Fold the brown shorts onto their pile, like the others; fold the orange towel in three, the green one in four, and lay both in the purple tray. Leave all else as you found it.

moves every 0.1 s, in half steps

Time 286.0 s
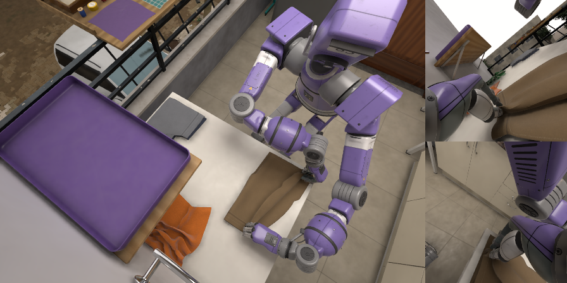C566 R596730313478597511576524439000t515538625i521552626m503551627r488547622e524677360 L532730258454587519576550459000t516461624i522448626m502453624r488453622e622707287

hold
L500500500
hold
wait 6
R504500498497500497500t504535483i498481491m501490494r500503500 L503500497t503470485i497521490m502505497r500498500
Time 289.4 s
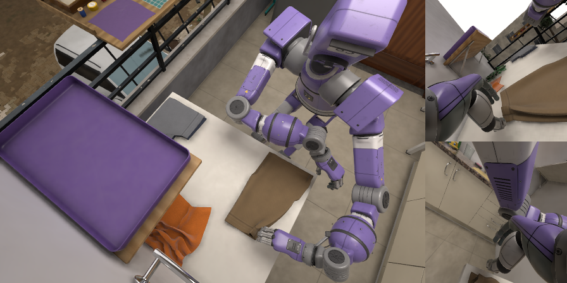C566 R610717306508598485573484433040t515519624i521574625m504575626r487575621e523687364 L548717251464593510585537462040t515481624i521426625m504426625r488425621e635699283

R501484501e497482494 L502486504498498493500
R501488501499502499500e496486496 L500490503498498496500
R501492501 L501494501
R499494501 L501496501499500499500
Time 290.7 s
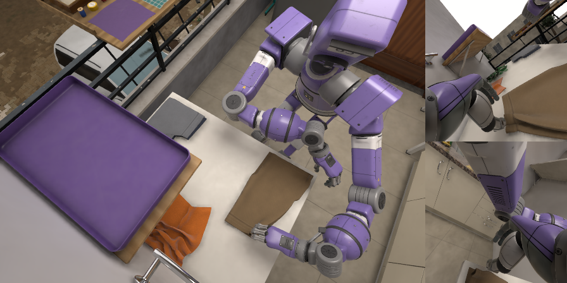C566 R605713307507599485568484428040t515519624i521574625m504575626r487575621e519681365 L541716254463592511585538463040t515481624i521426625m504426625r488425621e632700283

R455484514501514501500e470480518 L443508518503500511500
R448484515503516500500e460466523 L444510520505498513500
R444486517504518501500e457458526 L449510518506498514500
R442484520503518503500e458468532 L458512516505500513500
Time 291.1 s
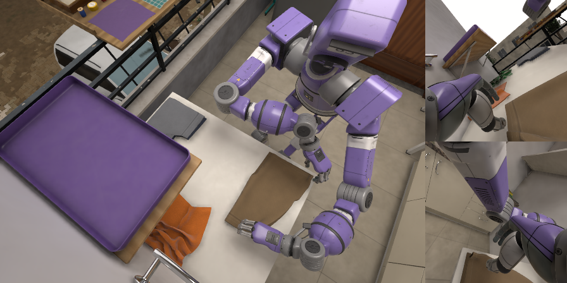C566 R594709311505599486558486420040t515519624i521574625m504575626r487575621e511674369 L529718258455588514581547465040t515481624i521426625m504426625r488425621e625704285

R443486521503518503500 L472512510503500508500
R440486521504520501500 L481514509502500504500
R443488521504522501500 L486514506
R442488523503522503500 L489516506
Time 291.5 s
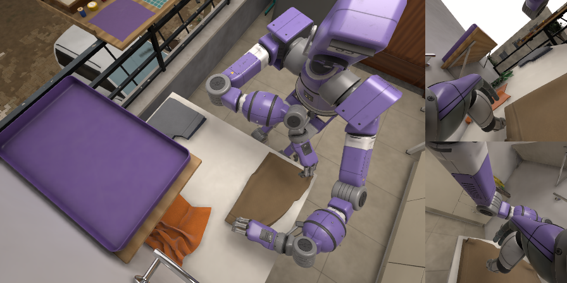C566 R581706315502599487546488412040t515519624i521574625m504575626r487575621e503672377 L525721260452587515579550465040t515481624i521426625m504426625r488425621e621706286

R442488523503522503500 L490516505
R440490524504520501500 L492518506
R443490524504520501500 L493518505
R447492522503518503500e481504536 L496516502
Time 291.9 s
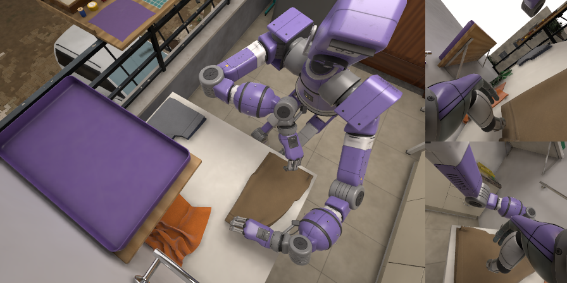C566 R569704320499599489532490406040t515519624i521574625m504575626r487575621e497670386 L523724261452587515579550465040t515481624i521426625m504426625r488425621e620707288

R457494518501516501500e482502532 L497514500
R467496513501512501500e486496525 L499512501
R475498510501508501500 L500508500
R487498505501504501500
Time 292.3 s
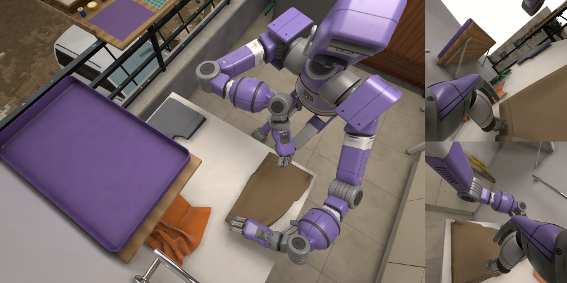C566 R562703323497600490524491403040t515519624i521574625m504575626r487575621e494670391 L523727261452587515580550465040t515481624i521426625m504426625r488425621e620708288

hold
L500500500
hold
R499500501
R494500503500502500500 L503502500
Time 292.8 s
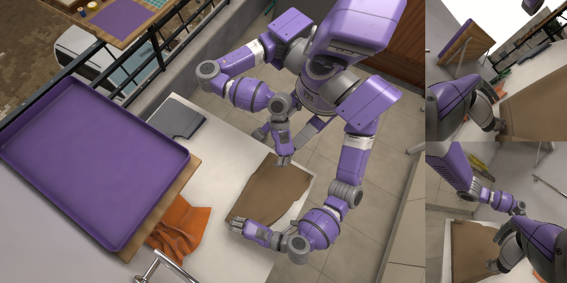C566 R562703323497600491524492403040t515519624i521574625m504575626r487575621e494670392 L523727261452587515579550465040t515481624i521426625m504426625r488425621e619708288

R490500505500504500500 L507502495
R482500508501506501500 L512504492
R475500513503508500500 L515506489
R470498516503512500500 L519506488
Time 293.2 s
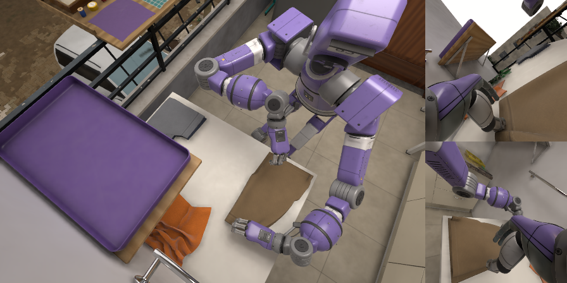C566 R557703325497600492519493402040t515519624i521574625m504575626r487575621e493670395 L526727259452586515579550465040t515481624i521426625m504426625r488425621e621708288

R467498516503512500500 L521506486
R464498516501512501500 L521504486
R464500516503514503500 L522502485
R465500517503514503500 L522502485
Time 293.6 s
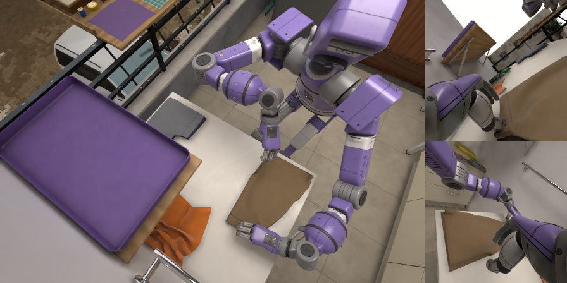C566 R550703329495600494509495401040t515519624i521574625m504575626r487575621e490669401 L530728256452586515579550465040t515480624i521426625m504426625r488425621e623708288

R467498516501512501500 L522502485
R464498516503512500500 L522502485
R464500516503514500500 L522500485
R464500516503514503500 L523500486
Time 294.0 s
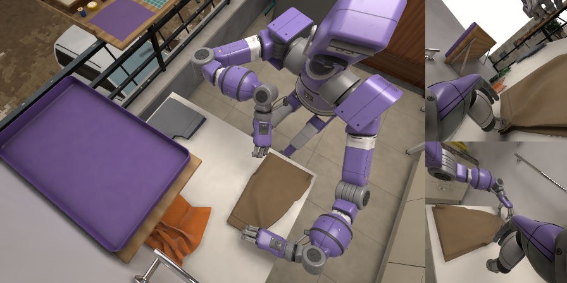C566 R542703333494600496500496400040t515519624i521574625m504575626r487575621e488669407 L535728253452586515579550465039t515480624i521426625m504426625r488425621e625707287

R465500517503514503500 L523496486t500501501
R465498517503512500500e494488530 L519492488
R463498517503512500500 L515484492
R463498517501512501500 L511478497
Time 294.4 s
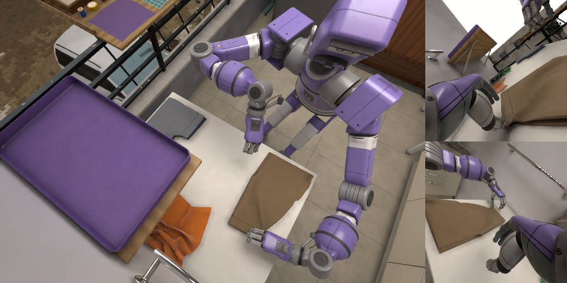C566 R535702336493600499491498400040t515519624i521574625m504575626r487575621e487667413 L539726251452587515579550465040t515481625i521426625m504426625r488425621e627706286

R465500517503514503500 L507476501
R464500516503514503500 L506474503t500500499
R465498514501512501500 L504474504
R468498514503512500500 L504476504e514490494
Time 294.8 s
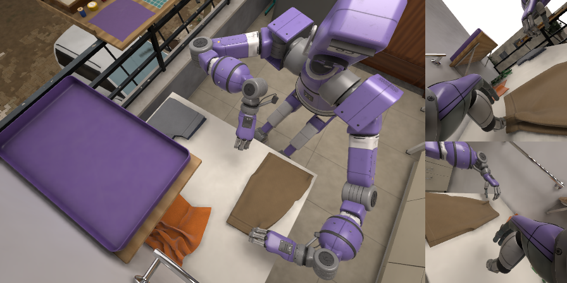C566 R527702340492600501482499402040t515519624i521574625m504575626r487575621e486667419 L540721252452587515579550465040t515481624i521426625m504426625r488425621e629704286

R472498513503510500500 L504480504
R478500510501508501500 L503484503
R485500508501506501500 L501490501
L500494500
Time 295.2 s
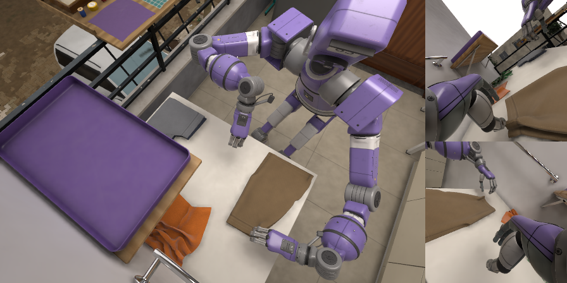C566 R523702342492600503476501403040t515519624i521574625m504575626r487575621e486666423 L540718252452587515580550465040t515481624i521426625m504426625r488425621e631703285

hold
hold
hold
L499500501501496499500
L496500504503492497500
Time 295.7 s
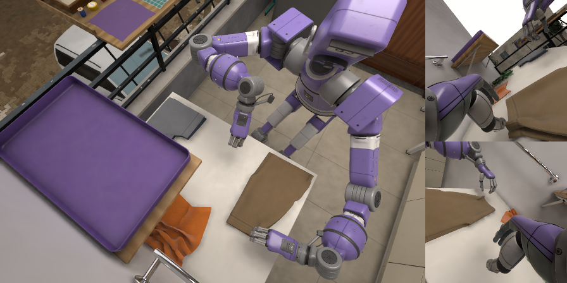C566 R523702342492600503476501403040t515519624i521574625m504575626r487575621e486666423 L540718252453587515580550467040t515481624i521426625m504426625r488425621e631703285

L493500505501486496500
L490500505501480493500
L489502509502476489500
L488502511502472489500
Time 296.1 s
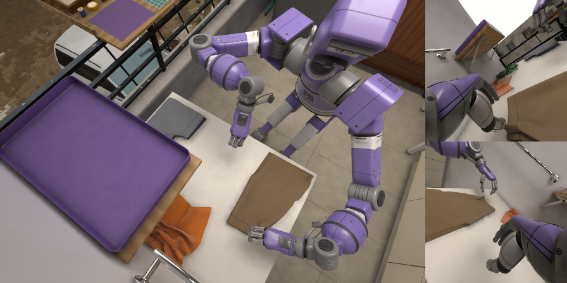C566 R523702342492600503476501403040t515519624i521574625m504575626r487575621e486666423 L539718253456589510586545478040t515481624i521426625m504426625r488425621e635703285

L488502508502472489500
L488502508502472489500
L488502508501472487500
L489502509501472487500
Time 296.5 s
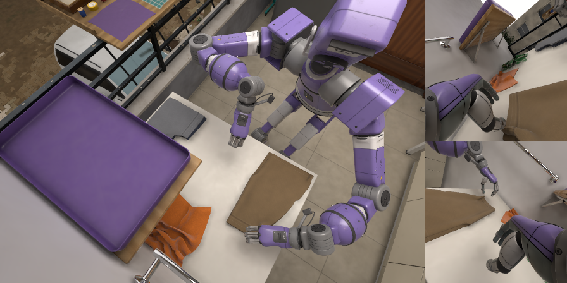C566 R523702342492600503476501403040t515519624i521574625m504575626r487575621e486666423 L536718255464593501593536500040t515481624i521426625m504426625r488425621e638702285

L488502508502470489500
L488504508504470490500
L488504508504472487500
L489504506504472487500
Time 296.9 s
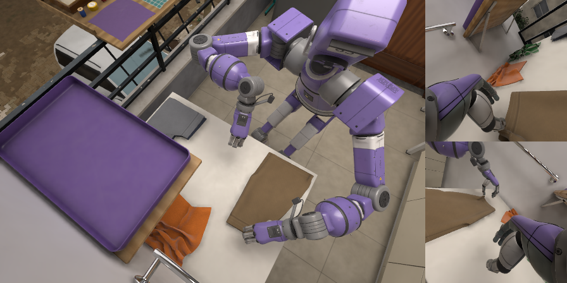C566 R523702342492600503476501403040t515519624i521574625m504575626r487575621e486666423 L534719256473596497594527521040t515481624i521426625m504426625r488425621e637702285

L489504506502472489500
L489504506502472489500
L489504506502472489500
L489504506502472489500
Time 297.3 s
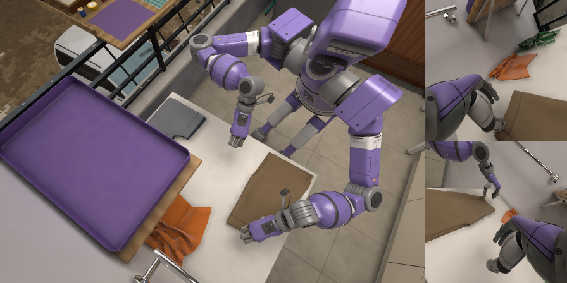C566 R523702342492600503476501403040t515519624i521574625m504575626r487575621e486666423 L532720257482598494589519540040t515481624i521426625m504426625r488425621e632703285

L492506506501472487500
L490506505502470486500
L490506505504470490500
L489508506504470490500
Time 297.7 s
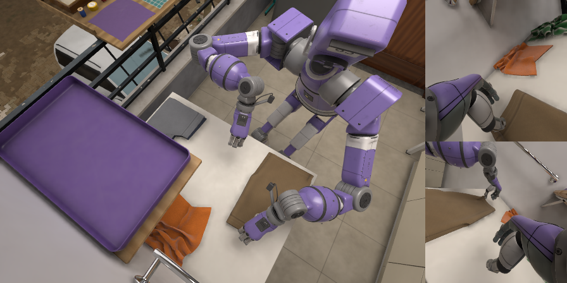C566 R523702342492600503476501403040t515519624i521574625m504575626r487575621e486666423 L530722258491599493580511559040t515481624i521426625m504426625r488425621e624705286

L489510506504472493500
L488514508505472494500
L489518506505470494500
L489520506507470493500
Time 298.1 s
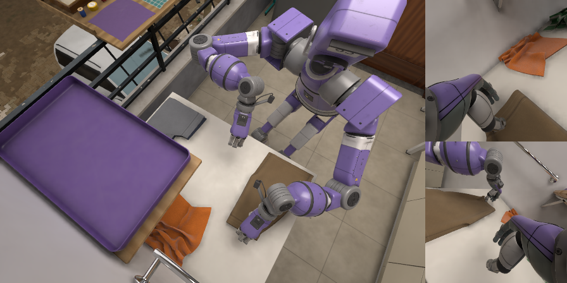C566 R523702342492600503476501403040t515519624i521574625m504575626r487575621e486666423 L528724260497600496567506574040t515481624i521426625m504426625r488425621e616707288

L492520503505472494500
L494522503505472494500
L497528503504482496500
L499532501
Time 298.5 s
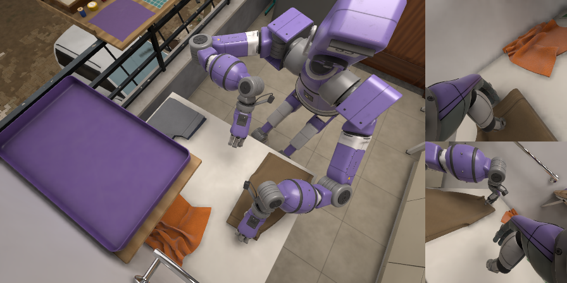C566 R523702342492600503476501403040t515519624i521574625m504575626r487575621e486666423 L527730261501600499553500585040t515481624i521426625m504426625r488425621e609709290

L501530499
L500522500
hold
L500506500
Lt500500501
hold
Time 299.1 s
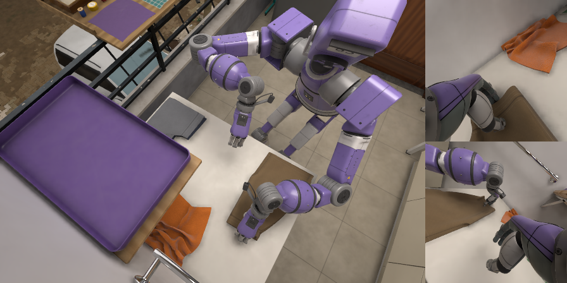C566 R523702342492600503476501403040t515519624i521574625m504575626r487575621e486666423 L527733260501600499553500585041t515481624i521426625m504426625r488425621e610710291

Lt501498501i500502500m500503500r500503500
L501506501t500495500i500505500m500505500r500505500
R499500499 L503508503t500494500m500505500
L504508504i500505500m500505500r500505500
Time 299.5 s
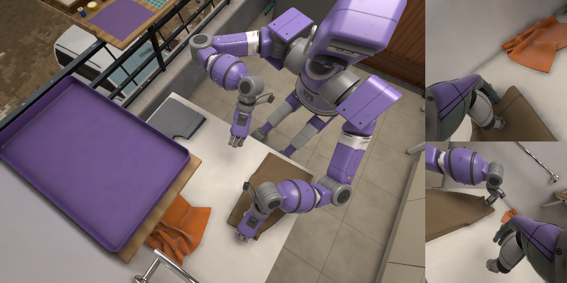C566 R523702342492600503476501403040t515519624i521574625m504575626r487575621e486666423 L527733261501600500553500585035t514479625i521429625m504430625r488430621e610710291

L504508504t501494500i500505500m500505500r500505500
L504510504t501494500i500505500m500505500
L504510504t501494500i500505500m500506500r500505500
L504510504t501494500i500505500m500506500r500505500
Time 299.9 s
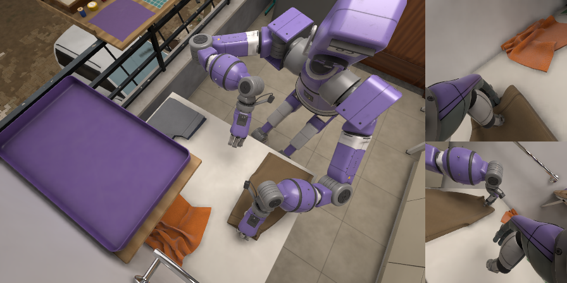C566 R523702342492600503476501403040t515519624i521574625m504575626r487575621e486666423 L528733262501600500553500585023t515474625i521436625m504436626r488435621e611711291

L504510504t500494500i500505500m500506500r500505500
L504510504t500494500i500505500m500506500r500505500
L504510504t500493500i500506500m500506500r500505500
L504510504t501493499i500506499m500507499r500505500
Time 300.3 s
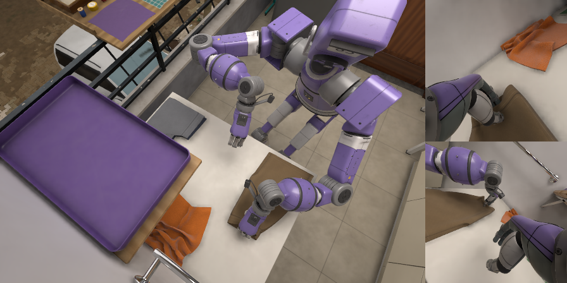C566 R523702342492600503476501403040t515519624i521574625m504575626r487575621e486666423 L528733263501600500553500585013t514470625i521441626m504443626r488441622e611711292

L504510504t501492499i500507499m500507499r500505500
L504510504t501498499i500506499m500507499r500505500
L504510504i500505500m500506499r500505500
L504510504i500505500m500506499r500506500
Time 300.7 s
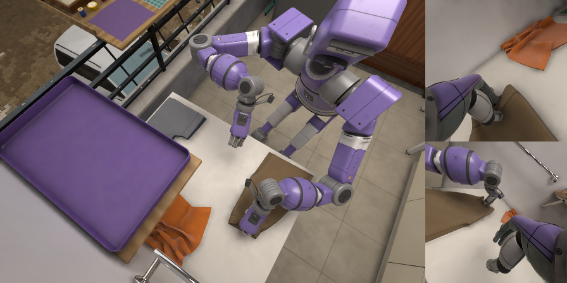C566 R523702342492600503476501403040t515519624i521574625m504575626r487575621e486666423 L529733264501600499553500585005t515468624i521446626m504448626r488447622e612711292

L504510504i500505500m500506499r500506500
R500500500 L504508504t500499500i500506499r500506500
Lt500496500i500503499m500503499
Lt501488497i499506497m501504497
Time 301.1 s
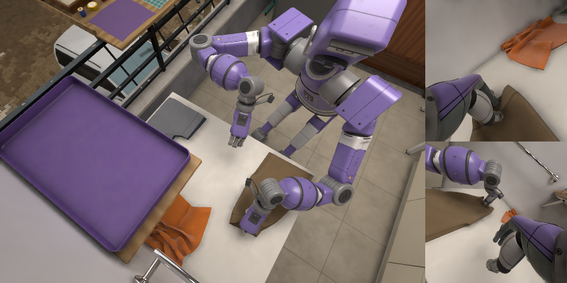C566 R523702342492600503476501403040t515519624i521574625m504575626r487575621e486666423 L529733264501600499553500585003t515469625i521451625m504451626r487452622e612711292

Lt502481494i499509496m501506496
Lt502478493i499510496m501508496
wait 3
L502504504i498510496
L502496504e504494496
